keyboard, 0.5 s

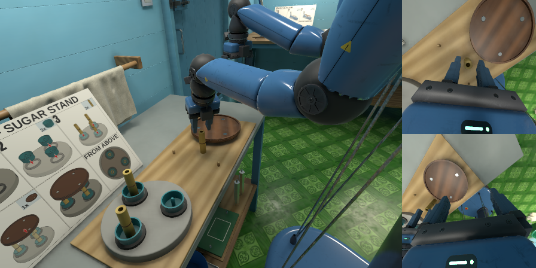R 117 263 823, -2 100 1, 86 2 51, 94. L -27 364 631, -11 94 33, 95 0 31, 38. Base. Camera 477, -4 53 85, 100 7 0

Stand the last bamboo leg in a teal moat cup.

L> a1 f34
